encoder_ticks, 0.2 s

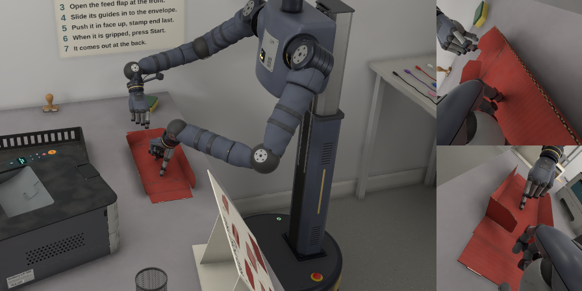R joints 33 44 -39 75 96 -75 -82, 501 -255 25, 0 11 -99, 1 99 11, 29, tips 16 16 107, 16 78 108, 6 44 74, -10 40 66, -22 39 60. L joints 34 22 -54 90 56 -59 -53, 501 10 12, 28 1 -96, 3 100 2, 60, tips 10 3 125, 11 -101 125, 6 -45 63, -10 -44 56, -22 -42 51. Torso joints 709. Base. Camera 894 1785 1176, -28 -81 -51, -95 31 3
2420,2545,1608,2902,3137,1191,1112,29,16,16,107,16,78,108,6,44,74,-10,40,66,-22,39,60,2429,2304,1438,3075,2688,1380,1443,60,10,3,125,11,-101,125,6,-45,63,-10,-44,56,-22,-42,51,709,0,0,2048

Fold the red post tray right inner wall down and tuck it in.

2421,2540,1606,2892,3133,1193,1107,29,16,17,107,16,78,108,6,44,74,-10,40,66,-21,39,60,2430,2295,1427,3047,2676,1375,1443,45,15,-4,127,14,-90,128,6,-44,63,-10,-44,56,-22,-42,51,708,0,0,2048
